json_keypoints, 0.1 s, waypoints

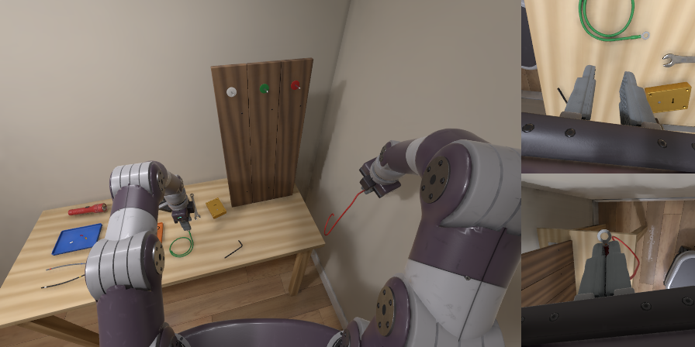R 481 -340 401, 40 -15 -90, -86 -40 -32, 6. L 525 287 150, -1 0 -100, 99 17 -1, 31. Base. Camera 25 -1 911, 72 -1 -70, -1 -100 0
{"right": {"points": [432.1, -322.7, 509.1, 491.5, -335.2, 404.7, 469.5, -345.5, 396.6]}, "left": {"points": [525.7, 287.3, 269.8, 550.1, 291.3, 149.6, 499.9, 282.6, 150.0]}, "base": [0.0, 0.0, 0.000]}

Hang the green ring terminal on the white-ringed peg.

{"right": {"points": [432.4, -323.6, 508.9, 489.2, -337.0, 403.6, 471.9, -345.2, 397.3]}, "left": {"points": [530.3, 291.2, 266.5, 555.0, 292.9, 146.3, 504.2, 288.8, 146.6]}, "base": [0.0, -0.5, 0.000]}
